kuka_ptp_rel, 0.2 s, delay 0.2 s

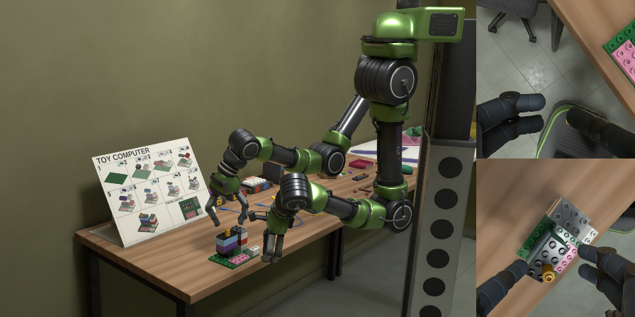R joints -50 34 78 -16 -84 -151, 487 227 117, -13 -5 -99, -94 -31 14, 52, tips 0 -38 145, 12 31 147, -12 31 147. L joints 42 -16 130 47 -112 81, 353 347 67, 23 7 -97, 33 -94 1, 19, tips 0 19 129, 12 -18 130, -12 -18 130. Torso joints 587. Base. Camera 139 1563 672, 23 -94 -26, -97 -24 2

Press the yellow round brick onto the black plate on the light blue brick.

R: PTP_REL {A1 3.72, A2 -5.42, A3 7.50, A4 -3.10, A5 -1.54, A6 2.83}
R: GRIP(48.8)
L: PTP_REL {A1 0.09, A2 0.07, A3 -0.11, A4 0.04, A5 -0.05, A6 -0.07}
L: GRIP(19.2)
